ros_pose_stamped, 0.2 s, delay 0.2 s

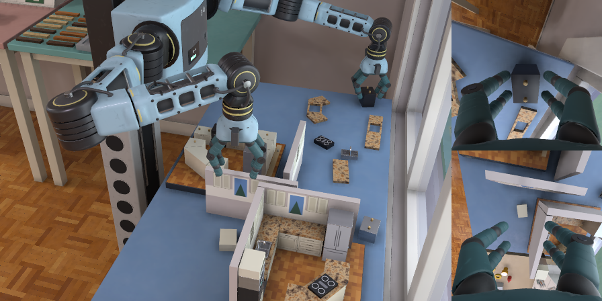R 327 -350 227, 0 0 -100, 99 16 0, 56, tips 19 -36 131, 19 36 131, -19 36 131, -19 -36 131. L 586 396 42, -1 0 -100, 95 31 -1, 50, tips 19 33 131, 19 -33 131, -19 -33 131, -19 33 131. Base. Camera 548 -1182 894, -23 78 -59, 96 28 0
right_pose: {position: {x: 0.3269, y: -0.3502, z: 0.2270}, orientation: {x: -0.647, y: -0.763, z: -0.001, w: 0.001}}
right_gripper: {position: 0.0555}
right_thumb: {thumb_x: 0.0186, thumb_y: -0.0361, thumb_z: 0.1309}
right_index: {index_x: 0.0186, index_y: 0.0357, index_z: 0.1312}
right_middle: {middle_x: -0.0186, middle_y: 0.0363, middle_z: 0.1309}
right_ring: {ring_x: -0.0186, ring_y: -0.0364, ring_z: 0.1309}
left_pose: {position: {x: 0.5860, y: 0.3956, z: 0.0424}, orientation: {x: -0.587, y: -0.809, z: 0.003, w: 0.003}}
left_gripper: {position: 0.0503}
left_thumb: {thumb_x: 0.0188, thumb_y: 0.0334, thumb_z: 0.1312}
left_index: {index_x: 0.0186, index_y: -0.0331, index_z: 0.1309}
left_middle: {middle_x: -0.0186, middle_y: -0.0333, middle_z: 0.1309}
left_ring: {ring_x: -0.0186, ring_y: 0.0333, ring_z: 0.1305}
base: {forward: 0.0000, left: 0.0000, turn_left: 0.000}

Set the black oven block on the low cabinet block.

right_pose: {position: {x: 0.3269, y: -0.3503, z: 0.2269}, orientation: {x: -0.647, y: -0.763, z: -0.002, w: 0.001}}
right_gripper: {position: 0.0561}
right_thumb: {thumb_x: 0.0186, thumb_y: -0.0364, thumb_z: 0.1311}
right_index: {index_x: 0.0186, index_y: 0.0360, index_z: 0.1312}
right_middle: {middle_x: -0.0186, middle_y: 0.0362, middle_z: 0.1309}
right_ring: {ring_x: -0.0186, ring_y: -0.0369, ring_z: 0.1308}
left_pose: {position: {x: 0.5860, y: 0.3952, z: 0.0368}, orientation: {x: -0.587, y: -0.809, z: 0.002, w: 0.002}}
left_gripper: {position: 0.0464}
left_thumb: {thumb_x: 0.0188, thumb_y: 0.0273, thumb_z: 0.1312}
left_index: {index_x: 0.0186, index_y: -0.0271, index_z: 0.1309}
left_middle: {middle_x: -0.0186, middle_y: -0.0274, middle_z: 0.1309}
left_ring: {ring_x: -0.0186, ring_y: 0.0279, ring_z: 0.1311}
